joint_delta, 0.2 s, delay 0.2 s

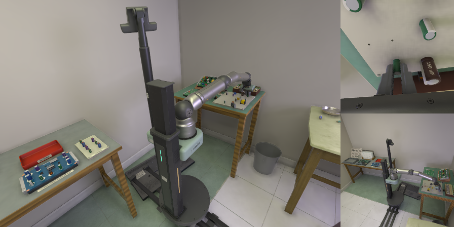R joints 13 72 15 32 -15 48 2, 871 -129 22, 48 -5 -87, 11 99 0, 11. Torso joints 465. Base. Camera -602 -510 607, 63 61 -47, 66 -75 -8

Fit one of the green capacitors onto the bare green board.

R463481446531457480540489 B500500500
